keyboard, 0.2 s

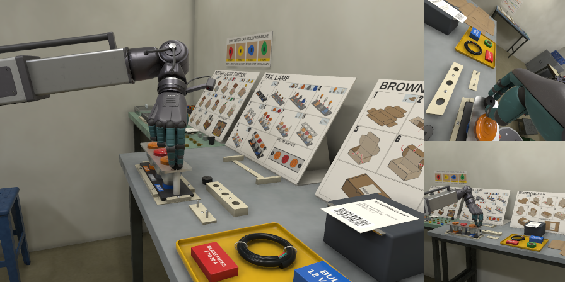R -69 189 647, 0 100 1, 3 1 -100, 20, tips 15 30 122, 24 65 123, 7 65 123, -8 29 65, -17 31 56. Base. Camera 282, 1 23 97, 100 -3 0

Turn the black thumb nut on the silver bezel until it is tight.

> r2 w1 q23 thumb 1 -2 0 index 0 1 -1 middle 0 1 0 ring 1 0 -1 little 2 0 0
